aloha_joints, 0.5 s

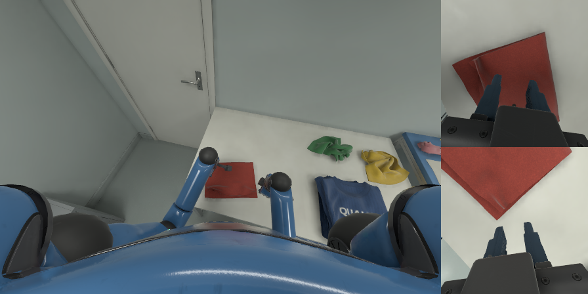R joints 0 -23 133 0 -98 -61, 330 -217 911, 21 0 -98, 85 -50 18, 30. L joints -29 1 114 -5 -107 90, 420 47 920, 16 0 -99, 88 -45 14, 40. Torso joints 739. Base. Head 0 57. Camera 100 0 1652, 54 0 -84, 0 -100 0
[-0.505, 0.020, 1.983, -0.081, -1.861, 1.575, 0.42, 0.008, -0.405, 2.326, 0.001, -1.709, -1.056, 0.32, 0.739, 0.000, 0.000, 0.000, 0.000, 1.000]

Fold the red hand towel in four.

[-0.490, -0.050, 2.021, -0.050, -1.895, 1.791, 0.25, 0.008, -0.405, 2.326, 0.001, -1.709, -1.056, 0.32, 0.739, 0.000, 0.000, 0.000, 0.003, 1.000]
